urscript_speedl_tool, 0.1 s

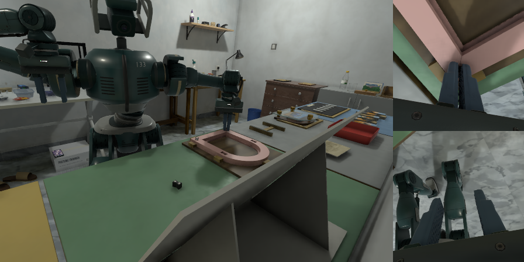R -416 153 595, 0 100 0, -93 0 -36, 41. L 147 294 819, 2 100 -1, -100 2 6, 4. Base. Camera 337, 2 36 93, 100 -6 0

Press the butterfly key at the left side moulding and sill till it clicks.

speedl(in_tool([0.000, 0.000, 0.000, 0.00, 0.00, 0.00]), a=5) # right
rq_move(160) # right
speedl(in_tool([0.000, 0.000, 0.000, 0.00, 0.00, 0.00]), a=5) # left
rq_move(239) # left
set_base([0.000, 0.000, 0.00])
